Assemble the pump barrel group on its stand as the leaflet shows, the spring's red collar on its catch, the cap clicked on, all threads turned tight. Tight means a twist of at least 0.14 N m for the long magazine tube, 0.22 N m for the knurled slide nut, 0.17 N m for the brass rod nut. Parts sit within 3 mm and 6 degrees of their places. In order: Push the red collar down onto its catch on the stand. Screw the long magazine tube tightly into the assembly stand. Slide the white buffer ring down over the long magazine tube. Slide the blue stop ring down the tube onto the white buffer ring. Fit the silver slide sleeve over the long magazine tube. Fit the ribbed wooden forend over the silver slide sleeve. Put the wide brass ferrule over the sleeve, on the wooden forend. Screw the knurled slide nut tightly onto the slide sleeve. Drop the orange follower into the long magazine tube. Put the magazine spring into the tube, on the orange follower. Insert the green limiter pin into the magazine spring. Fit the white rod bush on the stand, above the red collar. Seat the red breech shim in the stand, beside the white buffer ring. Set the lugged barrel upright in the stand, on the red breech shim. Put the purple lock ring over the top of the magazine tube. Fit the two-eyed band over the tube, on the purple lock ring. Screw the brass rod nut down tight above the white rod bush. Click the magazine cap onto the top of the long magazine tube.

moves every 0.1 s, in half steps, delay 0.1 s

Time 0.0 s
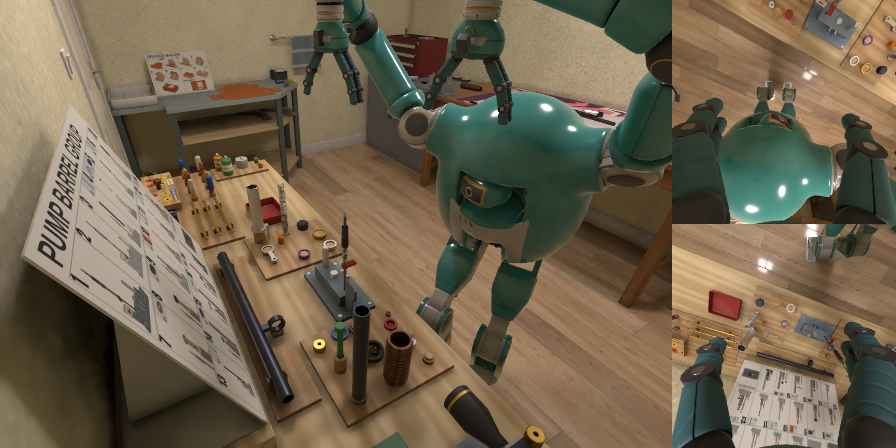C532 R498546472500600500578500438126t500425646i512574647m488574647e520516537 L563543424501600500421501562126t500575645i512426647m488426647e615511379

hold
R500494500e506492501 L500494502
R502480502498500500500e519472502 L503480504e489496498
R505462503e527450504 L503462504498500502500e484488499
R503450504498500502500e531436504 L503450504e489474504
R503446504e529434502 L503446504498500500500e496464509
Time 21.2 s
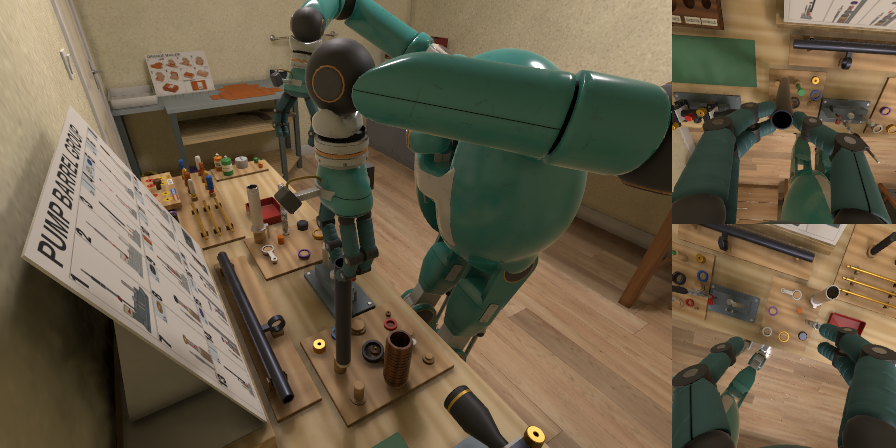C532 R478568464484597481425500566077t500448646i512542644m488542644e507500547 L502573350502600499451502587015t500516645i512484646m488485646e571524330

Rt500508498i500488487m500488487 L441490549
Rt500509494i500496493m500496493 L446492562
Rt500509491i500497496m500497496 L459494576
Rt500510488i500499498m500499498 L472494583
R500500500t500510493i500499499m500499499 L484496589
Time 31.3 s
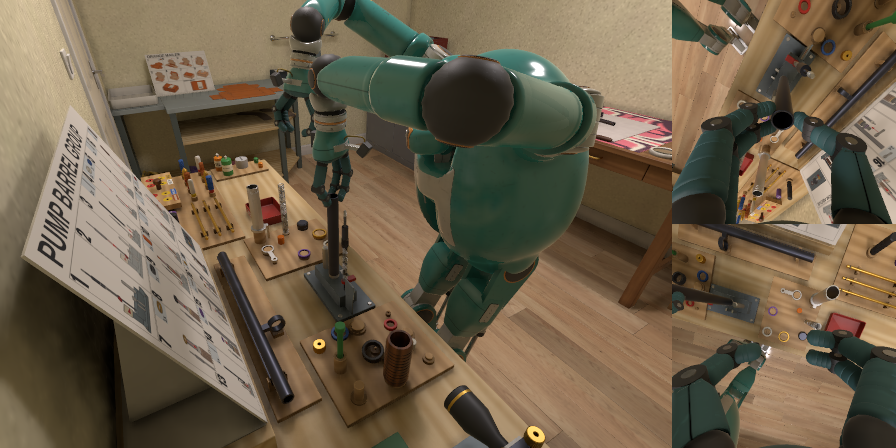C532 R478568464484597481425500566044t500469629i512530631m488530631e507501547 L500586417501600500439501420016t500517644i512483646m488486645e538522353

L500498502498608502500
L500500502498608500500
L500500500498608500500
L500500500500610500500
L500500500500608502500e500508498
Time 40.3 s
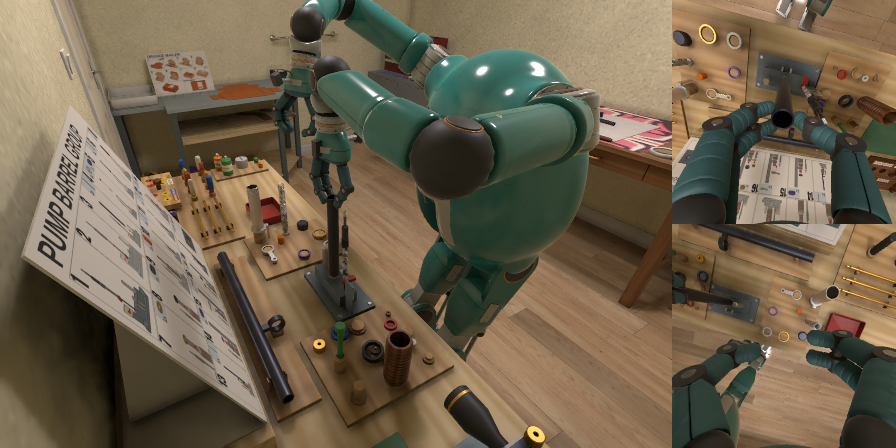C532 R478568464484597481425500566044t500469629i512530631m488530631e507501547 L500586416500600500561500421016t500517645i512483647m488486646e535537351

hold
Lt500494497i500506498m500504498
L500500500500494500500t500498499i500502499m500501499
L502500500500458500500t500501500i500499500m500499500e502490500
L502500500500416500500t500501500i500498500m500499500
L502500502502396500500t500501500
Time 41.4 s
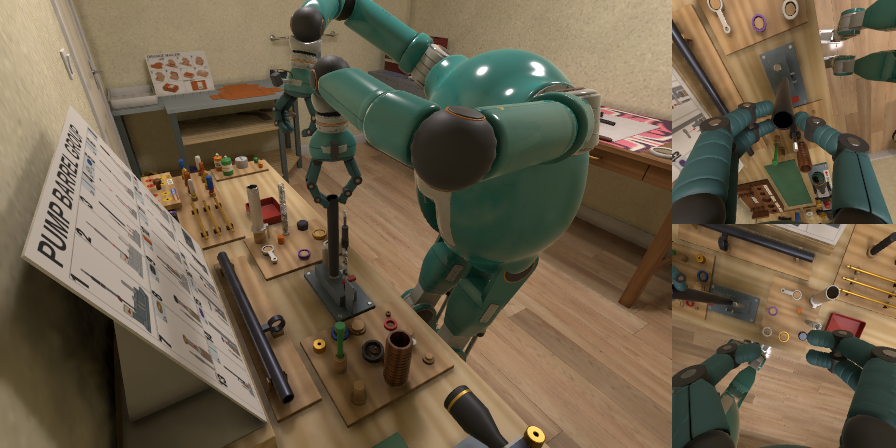C532 R478568464484597481425500566044t500469629i512530631m488530631e507500547 L501586417500600500595500532020t500520645i512481647m488484646e536533352

L500500502502392500500
L498500502500392500500
L498500502500390500500e500484502
L498500502502392500500
L498500500502390498500
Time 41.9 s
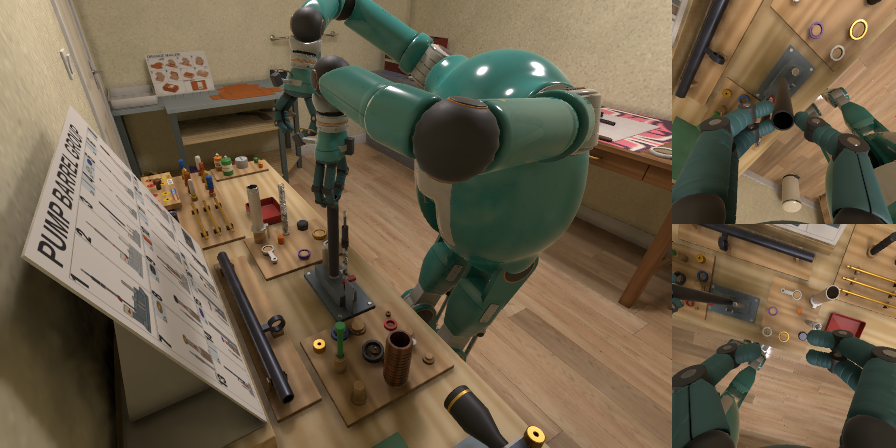C532 R478568464484597481425500566044t500469629i512530631m488530631e506501547 L500586417500600500522500598021t500520645i512481647m488483646e536530352

L498500500502392498500
L498500500502392500500
L498500500500392500500m500502500e502484502
L498500500500390500500
L498500500502392500500m500502499
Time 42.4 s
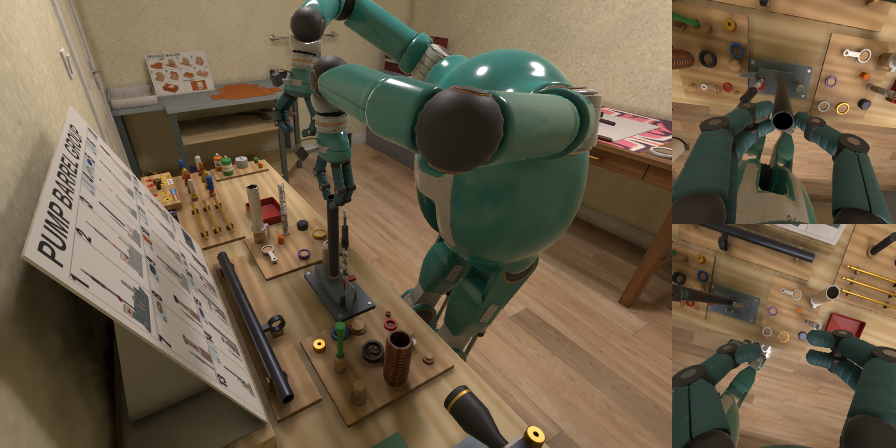C532 R478568464484597481425500566044t500469629i512530631m488530631e507500547 L500586417500600500428500570021t500520645i512481647m488483646e536527352

L498500500502392498500m500503499
L498500498502392498500t500499500
L498500498500392500500e504482501
L500500498500392500500
L500500498502392500500
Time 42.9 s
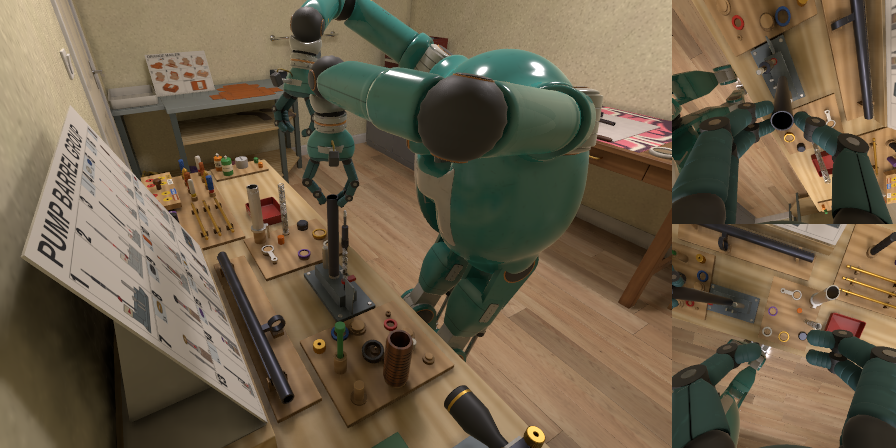C532 R478568464484597481425500566044t500469629i512530631m488530631e507500547 L500586417500600500403500476020t500519645i512481647m488483646e537524353

L499500496502392498500
L499500496502390498500m500502499
L500500498500392500500
L502500498500392500500e505480503
L502500498502400500500t500497501i500504500m500499501
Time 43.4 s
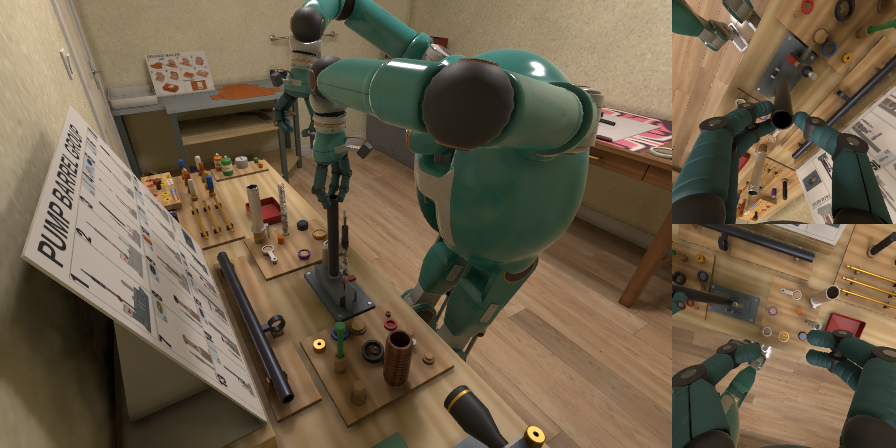C532 R478568464484597481425500566044t500469629i512530631m488530631e507500547 L500586416500600500469500405020t500519645i512480647m488484646e538521353

L502500500502434500500t500498500i500503499m500501500
L502500500500482498500t500493498i500507498m500505499
L500500500500540500500t500491496i500507497m500508497
L498500502500586500500
L498500502498606500500t500491497i500508498m500508498
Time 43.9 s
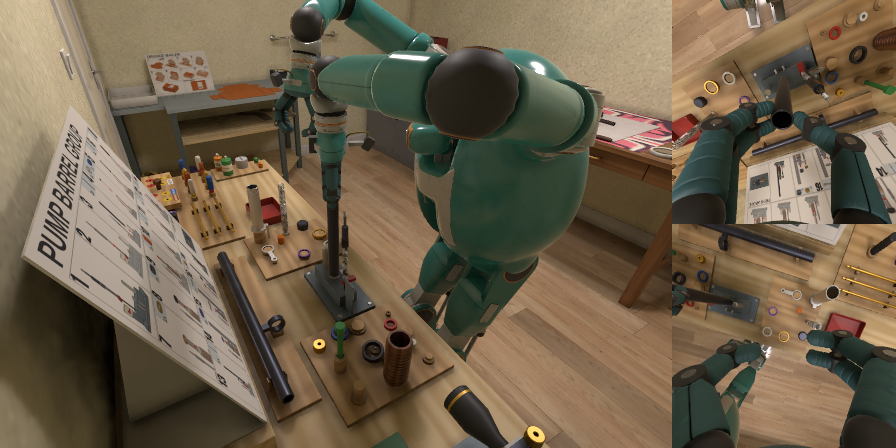C532 R478568464484597481425500566044t500469629i512530631m488530631e507500547 L500586416500600500495500400017t500517645i512482646m488485646e538520353

L498500502498610502500t500491497m500507498
L500500500500608502500
L500500500498608500500e498508500
L500500502498608500500
L500500502498610500500t500489496i500509497m500508497
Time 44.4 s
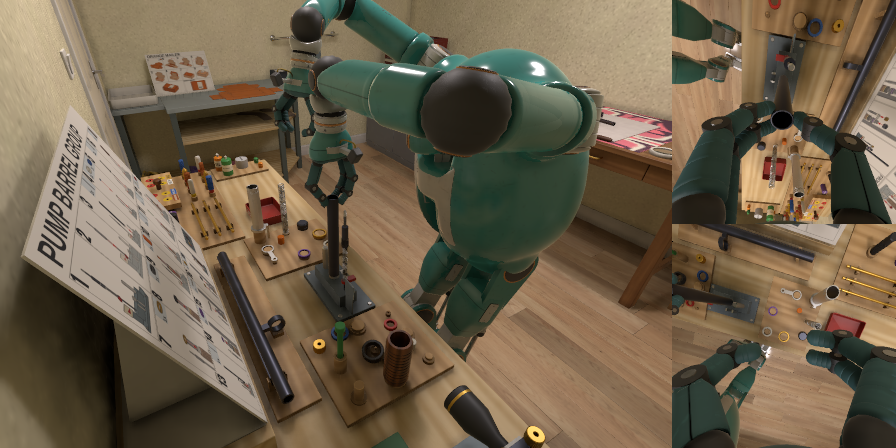C532 R478568464484597481425500566044t500469629i512530631m488530631e507500547 L500586417500600500413500450016t500517645i512482646m488485646e537524353

L500500500498610502500t500491497i500508498m500507498
L500500500500608502500
L500500500500606500500t500490496i500509497
L500500500498608500500t500489496m500509497e498506498
L500500500498608502500t500488495i500510496
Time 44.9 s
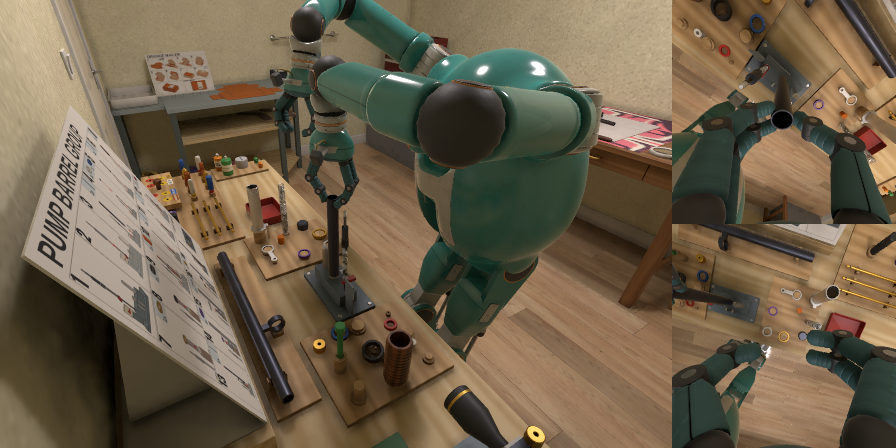C532 R478568464484597481425500566044t500469629i512530631m488530631e507500547 L500586417501600500418500557016t500517645i512483647m488485646e536528353

L500500500498608502500
L500500498500608502500
L500500498500610502500
L500500498498608502500e500506498
L500500498498608502500
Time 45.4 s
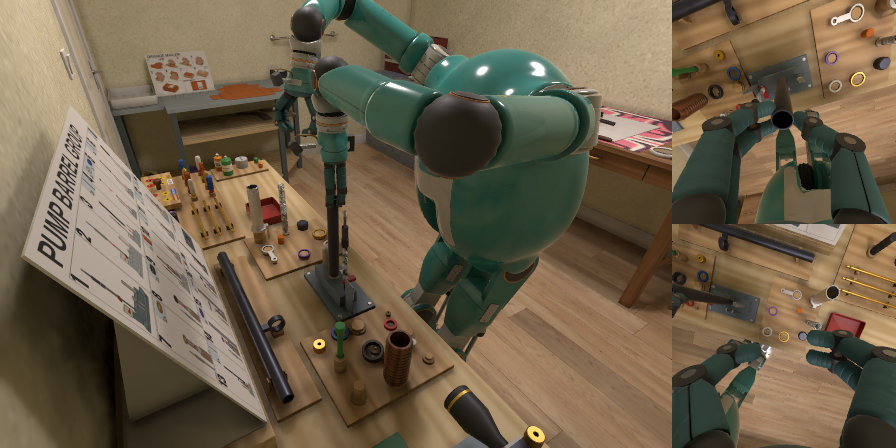C532 R478568464483597481425500566044t500469629i512530631m488530631e506501547 L501586417500600500506500600015t500517645i512483646m488486646e536531352

L500500498500608500500
L500500498500608500500
L498500498498608502500
L498500498498608502500t500489495i500508497m500508497e500504500
L498500498500610500500t500488495i500509497m500509497
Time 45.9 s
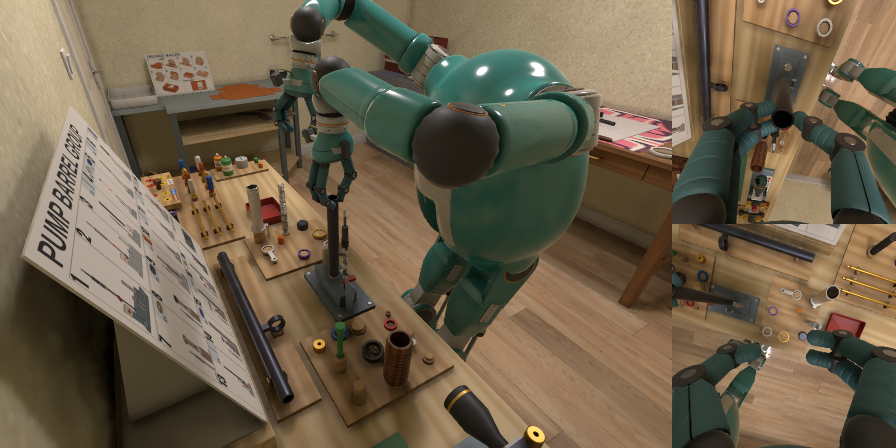C532 R478568464483597481425500566044t500469629i512530631m488530631e507501547 L501586417500600500588500548015t500517645i512483646m488486646e536534351

L498500498500610500500t500487495
L498500500498608502500t500486494i500510496m500509496
L498500500498608502500t500491497i500507498m500506498
L498500500500608500500t500490496
L498500500500602500500e500502500
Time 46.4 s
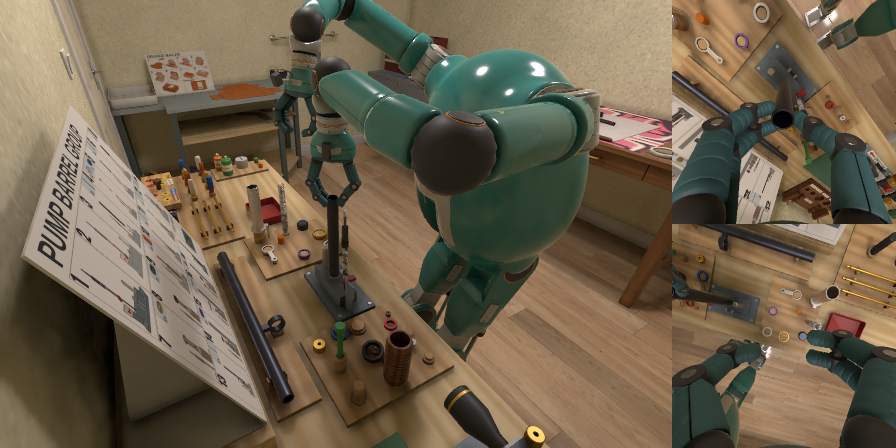C532 R478568464484597481425500566044t500469629i512530631m488530631e506501547 L500586416500600500586500450016t500517645i512483646m488486646e536537351

L500500500498562500500
L500500500498524500500i500507498
L500500500500504500500t500491497
hold
Lt500493497i500505498m500505498
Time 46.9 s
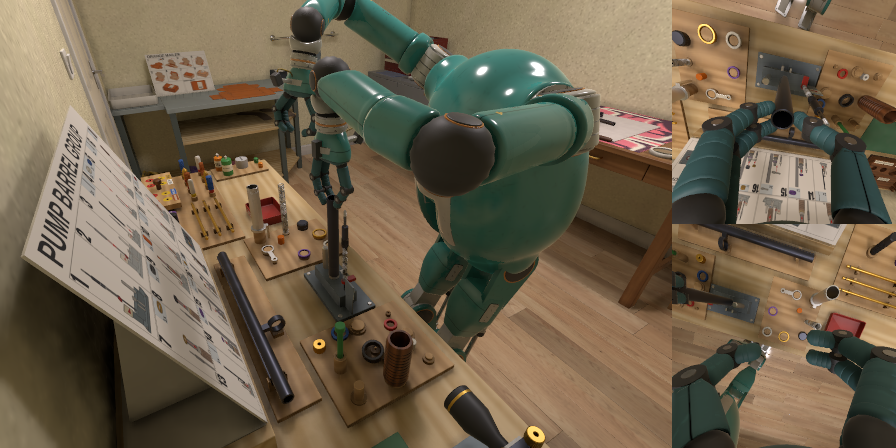C532 R478568464484597481425500566044t500469629i512530631m488530631e507501547 L500586416500600500561500421016t500517645i512483647m488486646e536536351

L500500500500502500500t500498499i500502499m500502499
L500500500500496500500t500501500i500499500m500499500
L502500500500456500500t500502500i500498500m500498500
L502500502502414500500
L502500502502394498500
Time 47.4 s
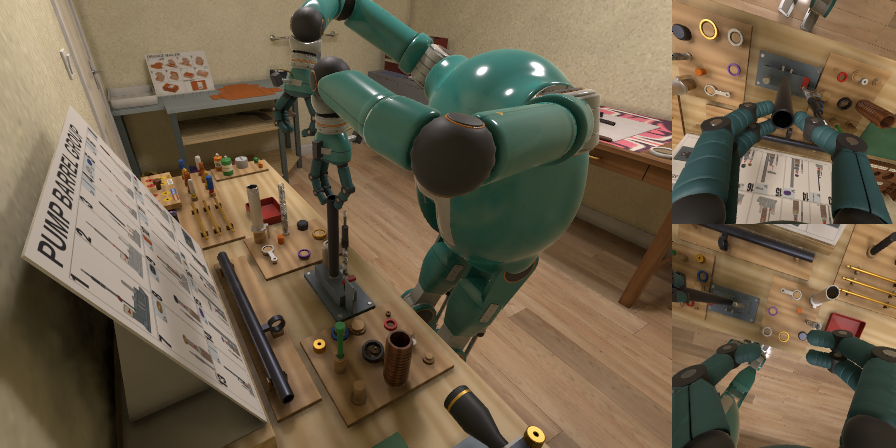C532 R478568464484597481425500566044t500469629i512530631m488530631e507501547 L500586416500600500577500436020t500519645i512481647m488484646e536536351

L502500502502392498500
L500500502500392500500
L500500502500392500500e502486502
L500500502502390500500
L500498502502390500500
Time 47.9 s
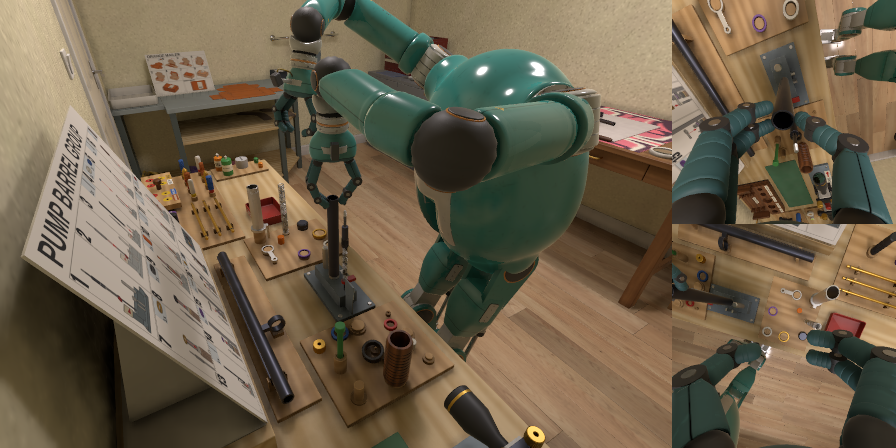C532 R478568464483597481425500566044t500469629i512530631m488530631e507500547 L501586417500600500595500532021t500520645i512480647m488483646e536533352

L500502500502392498500
L498500502502392498500t500499500
L498500502502392500500e500484502
L498500502500390500500
L500500500500392498500
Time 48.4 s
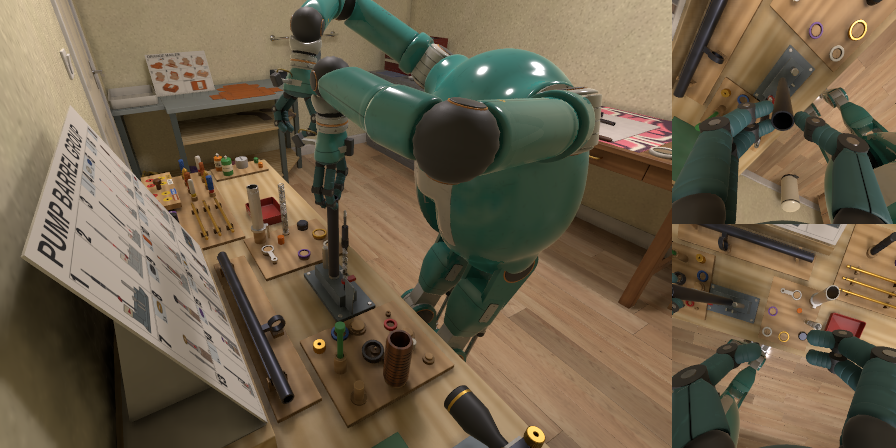C532 R478568464484597481425500566044t500469629i512530631m488530631e506501547 L500587417500600500522500597021t500520645i512480647m488483646e536531352

L498498500502392500500
L498500500502392500500
L498500500500392498500
L498500500500390498500e501484504
L498500498502392500500m500502500
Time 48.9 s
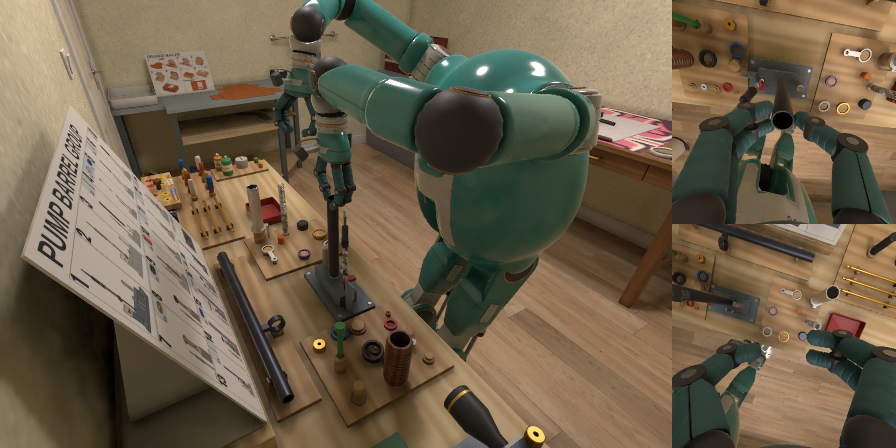C532 R478568464484597481425500566044t500469629i512530631m488530631e507500547 L500586417501600500429500570021t500519645i512480647m488483646e536528353

L498500498502392500500
L498500498500392500500m500502499
L498500498500392500500m500502499
L500500498502392500500
L500500498502390498500m500503499e504482501
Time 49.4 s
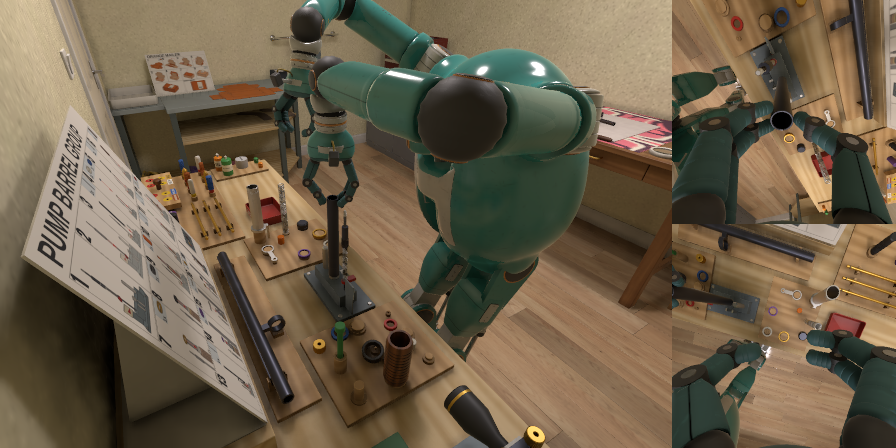C532 R478568464484597481425500566044t500469629i512530631m488530631e507500547 L500586417500600500401500486021t500519645i512480647m488483646e537526353

L500500498502390498500
L500500498500390500500
L502500498500392500500
L502500498502392500500
L502500498502400500500t500497500i500504500m500499500
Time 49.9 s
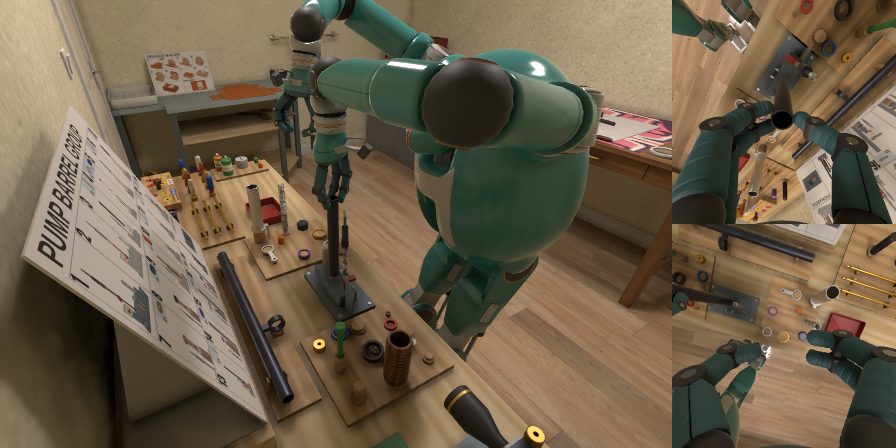C532 R478568464484597481425500566044t500469629i512530631m488530631e507500547 L500586416500600500470500405020t500519645i512480647m488484646e538521353

L502500500502436498500t500496500i500505500
L500500500500476498500t500501500i500502500
Lt500492497i500506498m500508498
L500500500500508500500t500482492i500514494m500514495
L500500500500546502500t500484493i500512495m500512496e500500500
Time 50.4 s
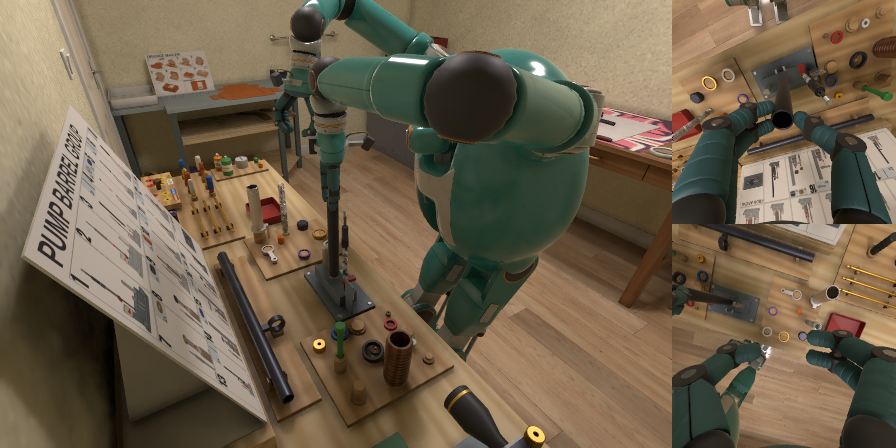C532 R478568464484597481425500566044t500469629i512530631m488530631e507500547 L500587416501600500508500400017t500517645i512482647m488484646e538521353

L498500500500588502500t500484493i500513495m500511496
L498500502498606500500t500483493i500514495m500511496
L498500502498610500500
L500500502500610500500
L500498502500610502500
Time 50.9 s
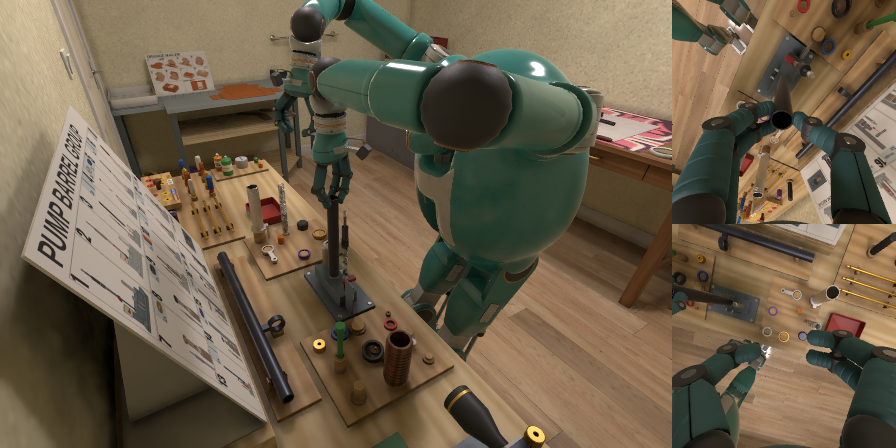C532 R478568464484597481425500566044t500469629i512530631m488530631e507500547 L500587417500600500431500428015t500516645i512483646m488486646e537524353

L500500502498610502500e498506500
L500500502498610502500
L500500500498610500500
L502500500498612500500
L502500500498610502500
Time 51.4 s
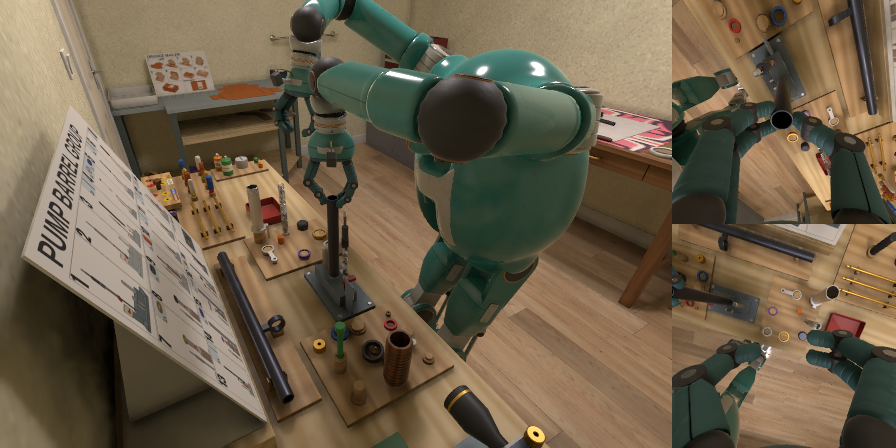C532 R478568464484597481425500566044t500469629i512530631m488530631e507500547 L500587417501600500403501523015t500516645i512483646m488485646e536527353

L502500500500610502500t500481491i500516494m500513495
L502500500500610500500t500478489i500518492m500515493
L500500498498612500500t500476487i500520491m500517492e500504500
L500498498498610502500t500481491i500516494m500513495
L500498498500610502500t500482492i500514495m500511496
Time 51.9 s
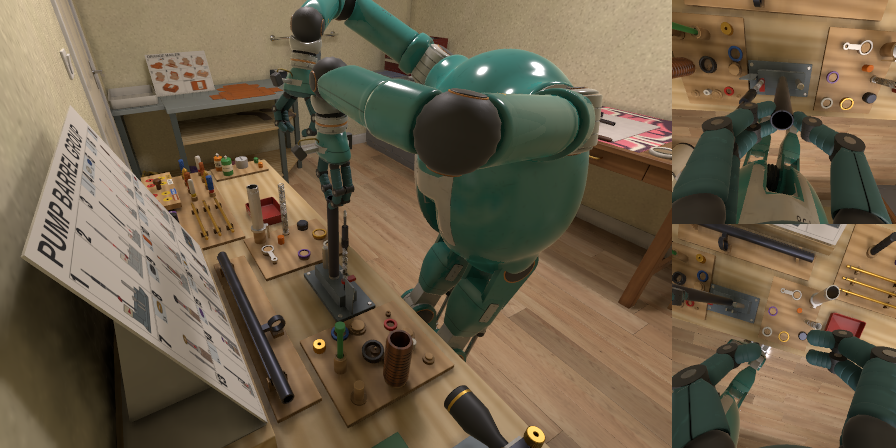C532 R478568464483597481425500566044t500469629i512530631m488530631e507500547 L500587417501600500470500595014t500516645i512483646m488486645e536530352

L500500498500612502500t500480490i500516493m500514495
L500498498498612502500t500477488i500519492m500516493
L500498498498610502500t500476488m500517493
L498500498500610500500
L498498498500610500500i500520492e500504498
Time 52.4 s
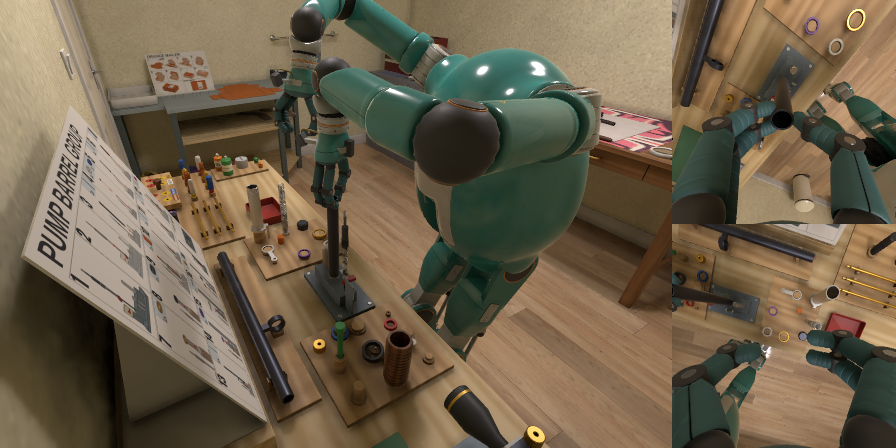C532 R478568464484597481425500566044t500469629i512530631m488530631e507500547 L501587417500600500567500574014t500516645i512483646m488486645e536534352

L498498498500612502500
L498498498498610502500
L498498498498606502500
L498498498500590500500
L498498500500576500500
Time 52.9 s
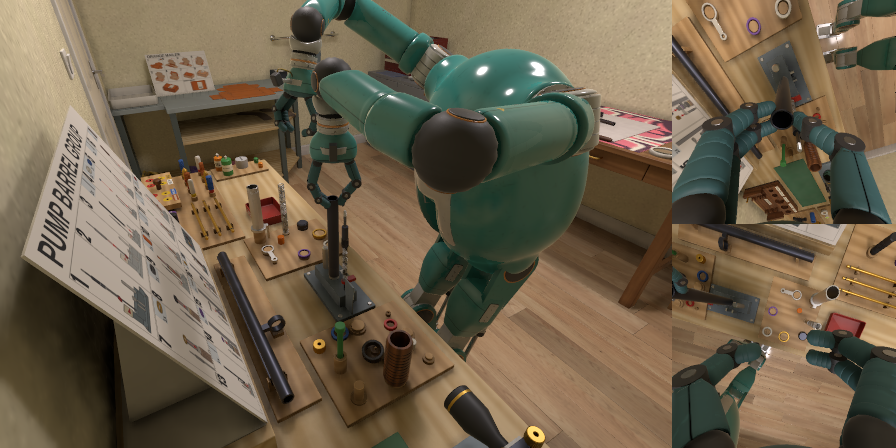C532 R478568464483597481425500566044t500469629i512530631m488530631e507500547 L501587416500600500599500483014t500516645i512483646m488486645e536536351

L498498500500566500500
L498498500500566500500
L498498500498566502500e500498500
L498498500498560502500
L498498500500536500500
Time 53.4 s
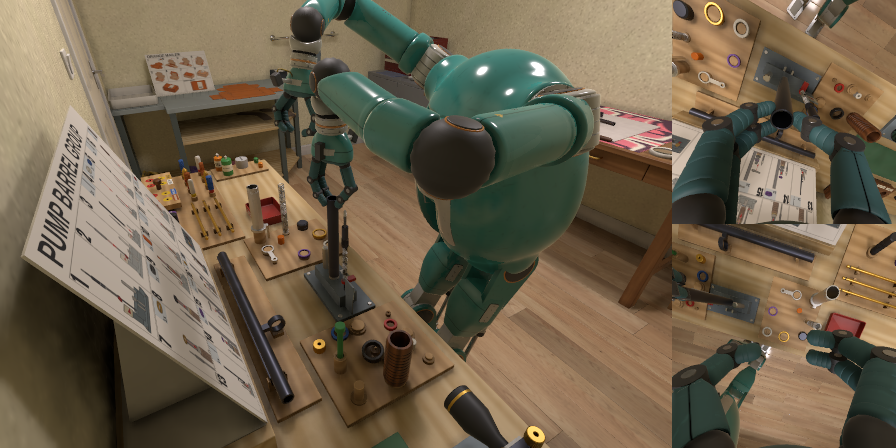C532 R478568464484597481425500566044t500469629i512530631m488530631e507501547 L500587416500600500570500428014t500516645i512483646m488486645e536537351

L500498500500514500500
hold
L500498502
Lt500482491i500516493m500511495
Lt500494498i500506499m500504499
L500498502500496500500t500501500i500499500m500499500
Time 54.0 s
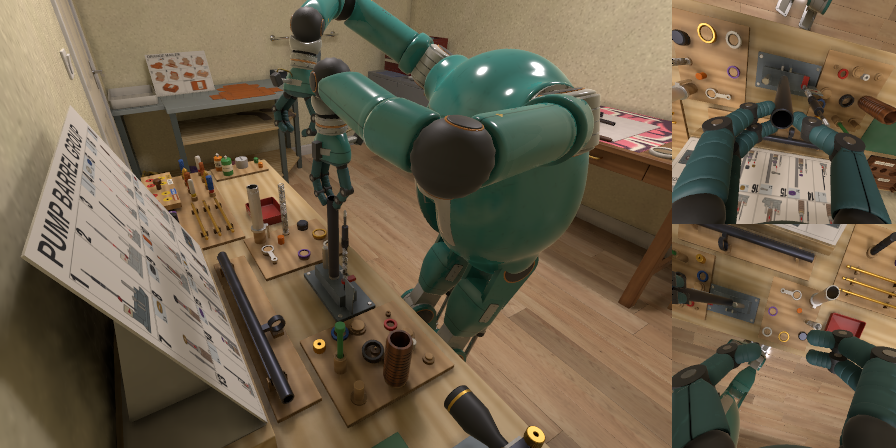C532 R478568464484597481425500566044t500469629i512530631m488530631e507500547 L500587416500600500561500421014t500516645i512483646m488487645e536537351

L502500502502460500500t500502500i500498500m500498500
L502500502502418498500
L502500502502400498500
L502500502500398498500
L502500502500394500500e502486500
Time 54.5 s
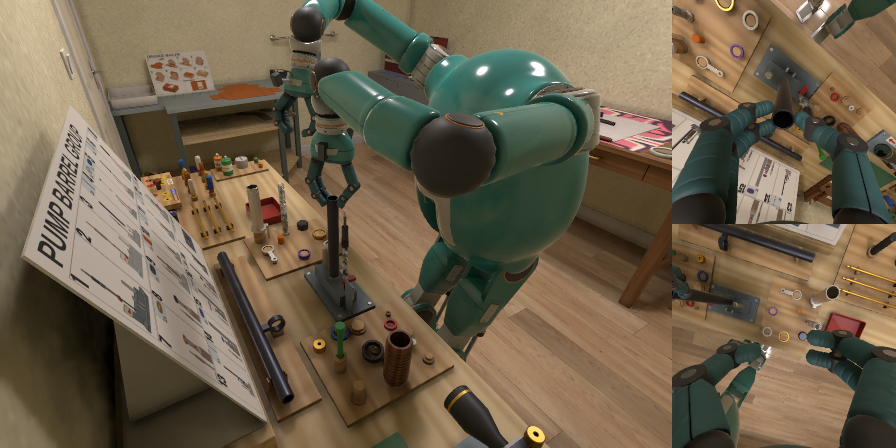C532 R478568464484597481425500566044t500469629i512530631m488530631e507501547 L501587416500600500595500469020t500519645i512481647m488484646e536536351

L500500502500394500500
L500500502502396500500t500499499m500502499
L500500502502404500500t500501500i500504500m500499500
L500500500502436500500i500505500m500499501
L500500500500476500500t500502501i500505500m500498501
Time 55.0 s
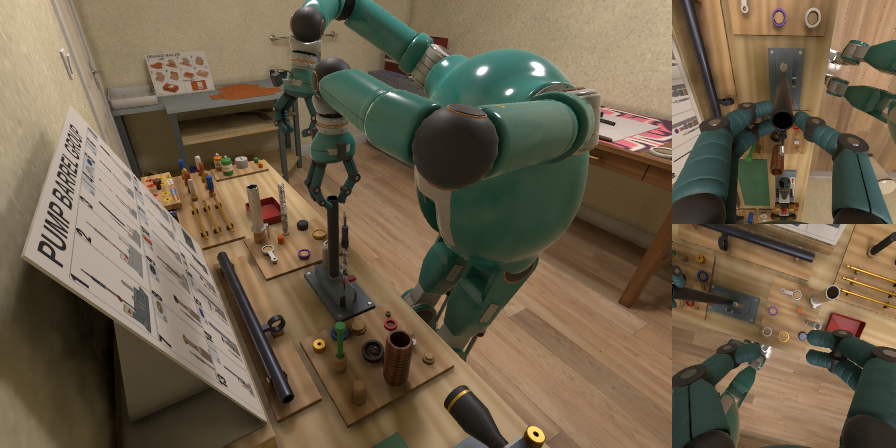C532 R478568464484597481425500566044t500469629i512530631m488530631e507501547 L501587417500600500582500557020t500520645i512482647m488483646e536534351

Lt500497500i500503499m500502500
L500500500500504500500t500488496i500509496m500509497
L500500498500530500500t500484494i500512495m500512496
L500500498500560500500t500488495i500510496m500509497
L500498498498572500500t500486494i500512495m500509496e500500500
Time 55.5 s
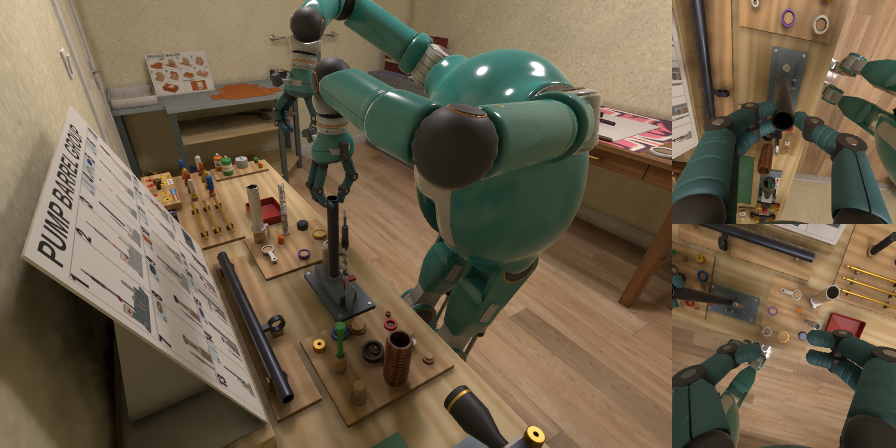C532 R478568464484597481425500566044t500469629i512530631m488530631e507501547 L501587417500600500588500548016t500518645i512484646m488485646e536534351

L500498498498574500500t500484493i500514494m500510496
L500498500500574500500t500481491i500517493m500511495
L498498500500574500500t500479490i500520492m500511496
L498498502500572502500t500477489i500523490m500511495
L499498504500570502500i500524489m500508496
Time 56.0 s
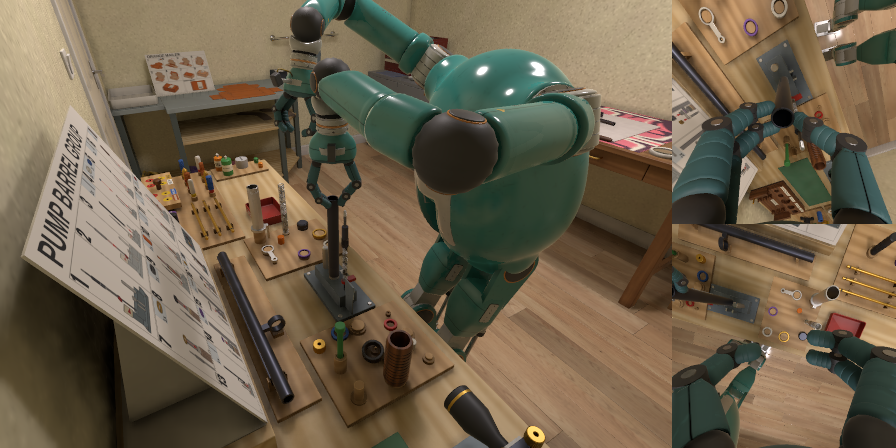C532 R478568464484597481425500566044t500469629i512530631m488530631e507500547 L500587416500600500598500482013t500516644i512482646m488491644e536536351

L501498504500568500500t500476488i500526488m500509496
L501498506500566500500i500527488m500507497
L502498508500566500500
L502498508500562500500i500529487m500504498e496496503
L504498507500540500500e498494502
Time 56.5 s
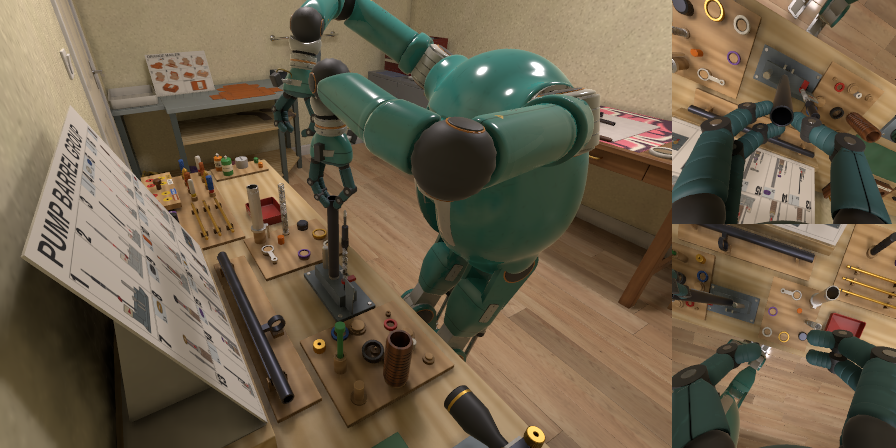C532 R477568464484597481425500566044t500469629i512530631m488530631e506501547 L500587415500600500571500429009t500514644i512481647m488496643e536537351

Li500531486m500501500
Lm500499501
hold
Lt500483492i500524490
Lt500494498i500509498
Lt500501500i500499500m500499500
Lt500502500i500498500m500498500
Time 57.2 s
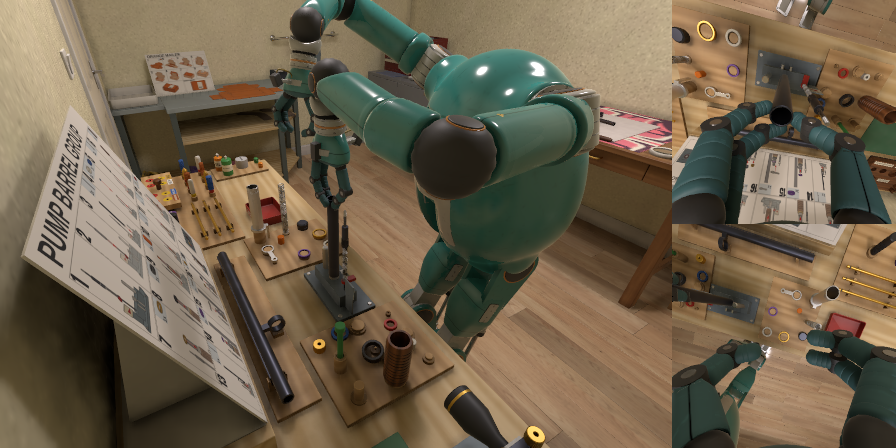C532 R478568464484597481425500566044t500469629i512530631m488530631e507501547 L500587415500600500562500422010t500515644i512480647m488497643e536537351

Lt500503500i500497500m500496500
hold
hold
Lt500499500i500500499m500496501
Li500501500m500495501
Li500501500
Li500501500m500495501
Lm500495501
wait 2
R506520499502510498500t500501500i500499500m500499500 L496476509m500495502
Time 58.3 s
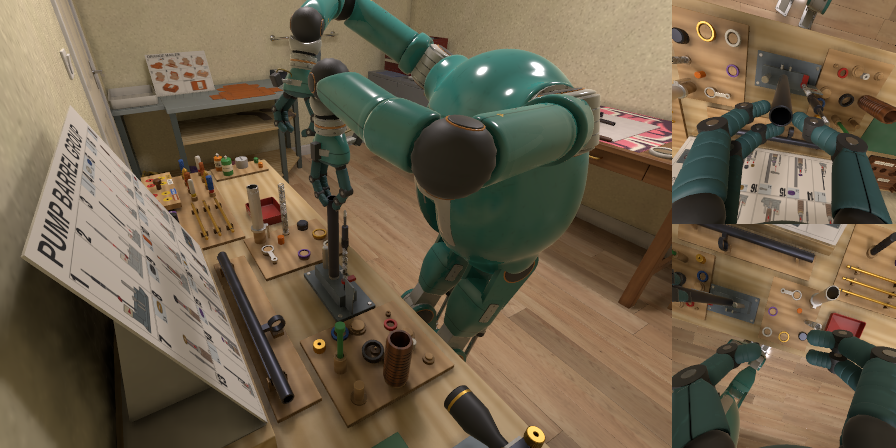C532 R478568464484597481425500566044t500469629i512530631m488530631e507501547 L500587415500600500562500421015t500517644i512477647m488493642e536537351

R513546495501520496500e492500481 L488458509500494500500
R519568492503528493500 L487458505501470504500m500497501
R522584489504536489500 L491468498503444505500t500500499m500496501
R524592487504542489500 L498476490505432505500t500503501i500501500m500494502
R526592488504544489500 L503478487505428505500m500493502
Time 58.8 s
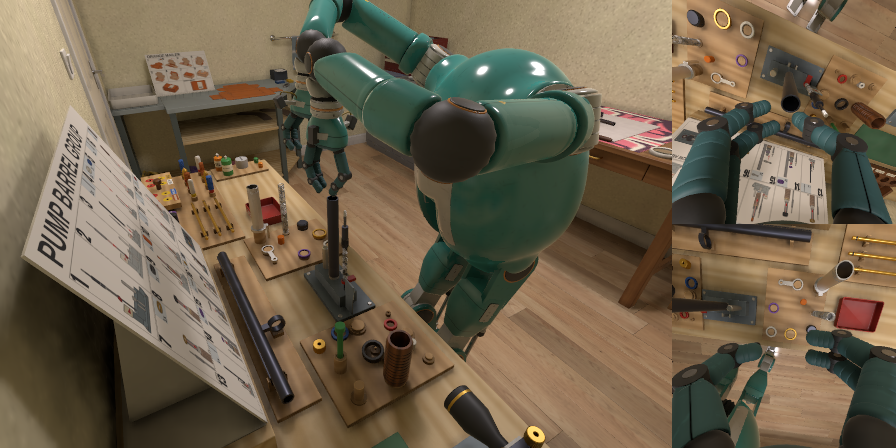C532 R482585462486598487443503582043t500470629i512529631m488529631e502504539 L497578416497600501581503441018t500517644i512478647m488487644e536531352

R528592488504546489500e475522448 L510480481505426505500t500503502m500494502
R528592488504548489500 L516482478505426505500m500496501
R526592488504548491500 L519482474505428505500t500502501m500497501
R524590489504548491500 L520484469508428507500t500501500e539478469
R525592493504550491500 L525486464508426507500
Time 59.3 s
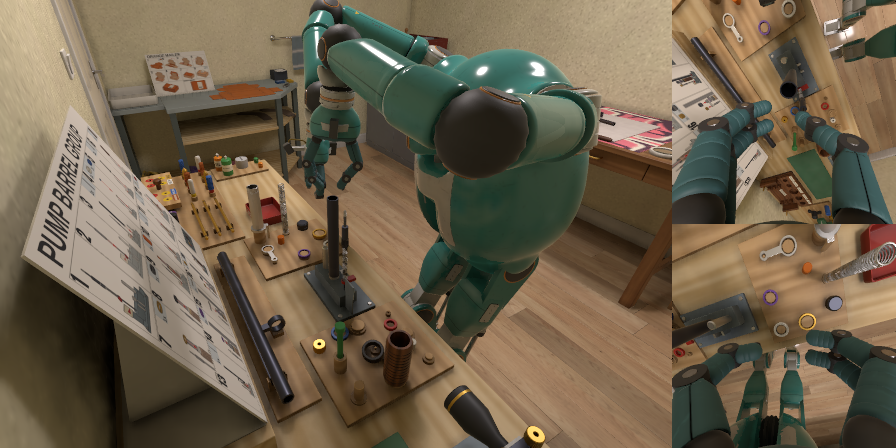C532 R490610459492600496484502599043t500470629i512529631m488529631e494513524 L501573410491600501599509506025t500521646i512478647m488480646e544527345

R525590493504550491500 L531488461507428505500
R521592494505548493500 L532490459509428504500
R517590494505544493500 L533494454509428506500
R512572500503536495500 L538494449509428506500
R508548500502524498500e496530480 L540494449511428506500
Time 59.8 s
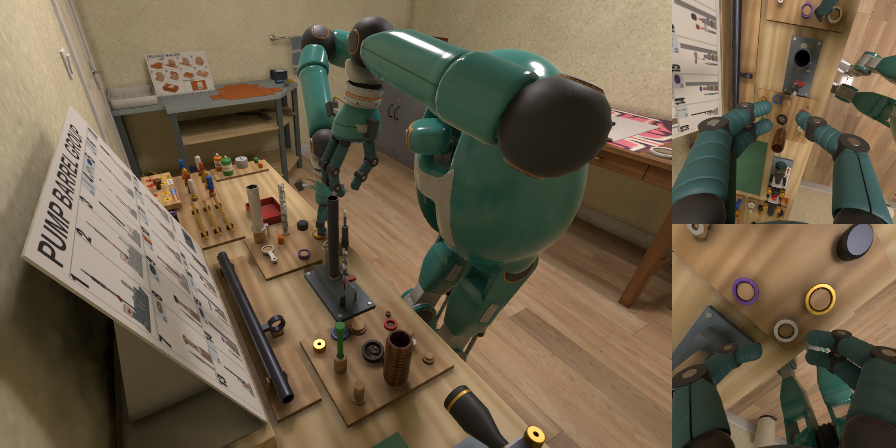C532 R496635458500600503527497596043t500470629i512529631m488529631e490529513 L509571399484599500572512569025t500522646i512479647m488480647e559523335

R504526499502514498500 L543494444511426506500
R502512500 L548496437511428506500
L550496434514430507500
R500500500500500500500 L550494434514432507500
L543494444509444506500
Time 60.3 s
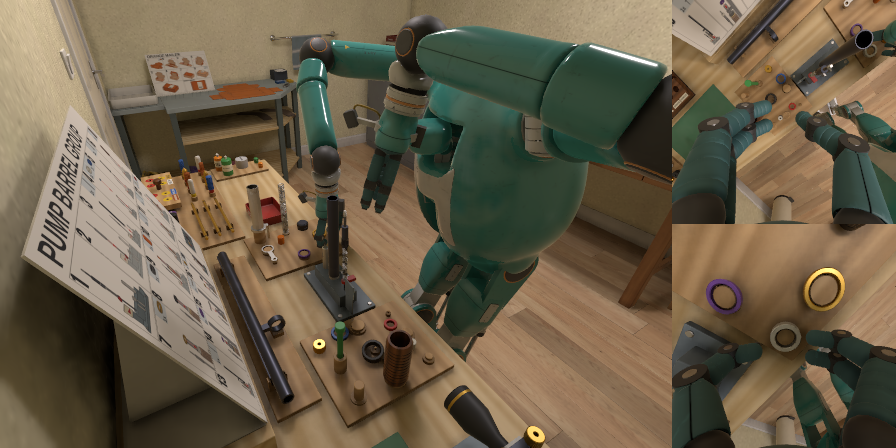C532 R497640458501600504536496593043t500470629i512529631m488529631e490531511 L520569384478598498518506598025t500522646i512479647m488480647e580521328

L531496461507460503500
L515498476504478501500
L504500491502492500500
L502500498500498500500
hold
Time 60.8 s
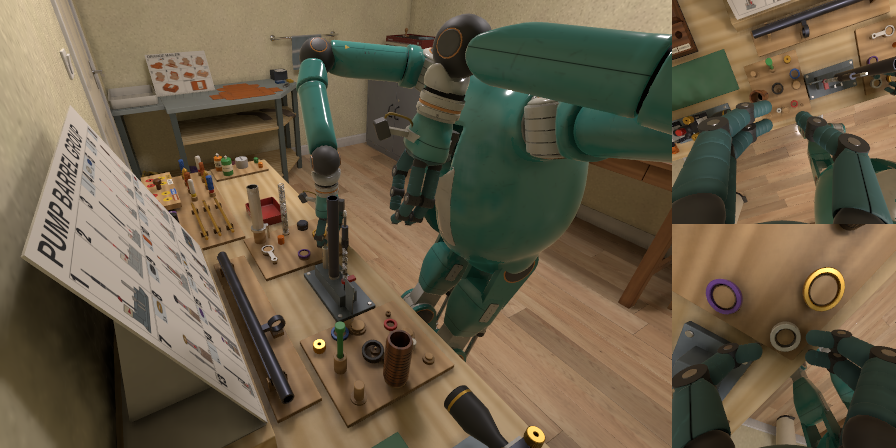C532 R497640458501600504536496593043t500470629i512529631m488529631e490531511 L528568375476597496485500599025t500522646i512479647m488480647e596519327

hold
hold
Lt500503501i500498501m500497501
Lt500516504i500485503m500484504
Lt500530504i500471503m500468504
Lt500544500i500456500m500455500
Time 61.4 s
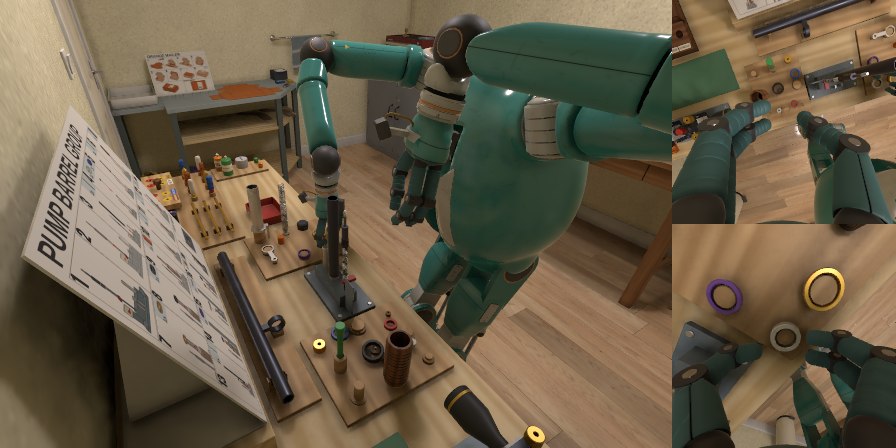C532 R497640458501600504536496593043t500470629i512529631m488529631e490531511 L528568374476597496485501599042t500530648i512471649m488471649e597519327

Lt500538497i500460497m500464497
Lm500475495
Lt500512497
Lt500505498i500497498
hold
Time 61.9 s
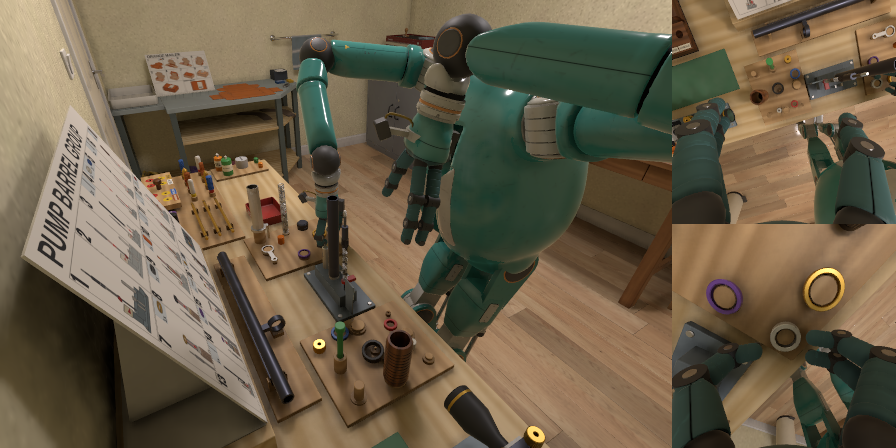C532 R497640458501600504536496593043t500470629i512529631m488529631e490531511 L528568374476597496485501599126t500574646i512427647m488427647e597519327

R502508500 Lt500500499
R502522502
R502532502
R502532500
R500522500
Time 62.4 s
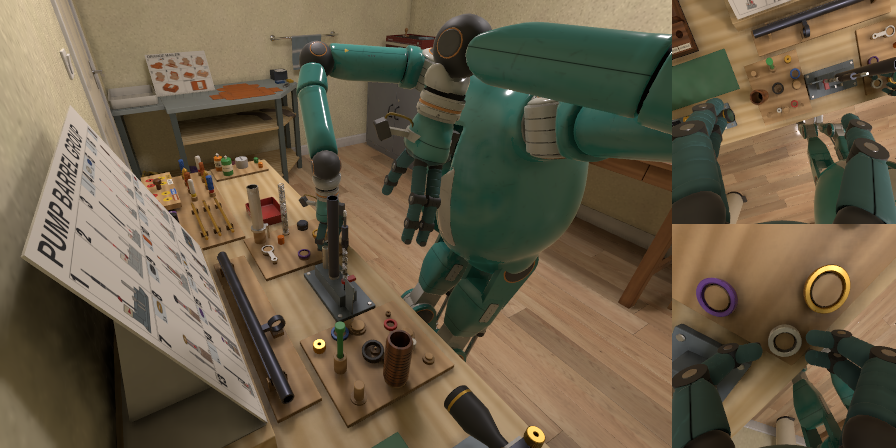C532 R497645458501600504536496593043t500470629i512529631m488529631e490535510 L528568374476597496485501599126t500575645i512426646m488426647e596519327

R500510500
L500500500
hold
Rt500505500i500495500m500495500
hold
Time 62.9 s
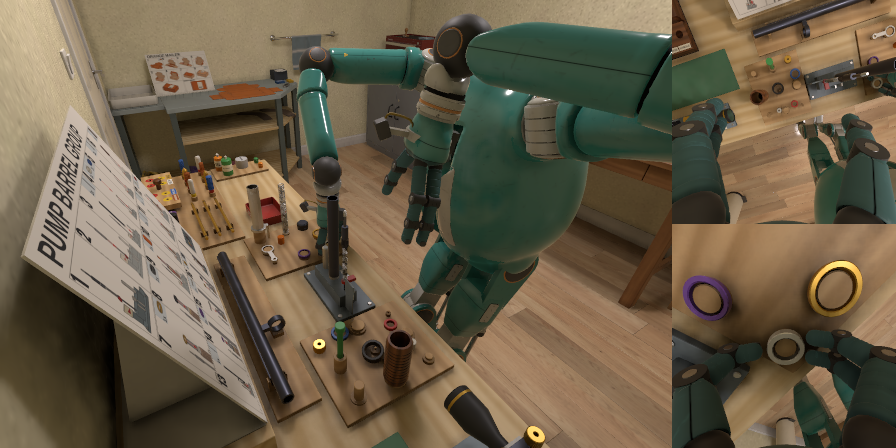C532 R497647458501600504536496593043t500470629i512529631m488529631e490536510 L528568374476597496485501599126t500575645i512426646m488426647e597519327

Rt500505500i500495500m500495500
Rt500503500i500495500m500495500
Rt500498500i500498500m500498500
Rt500500499i500498499m500498499
Rt500503498i500497498m500497498
Rt500506498i500496498m500496498
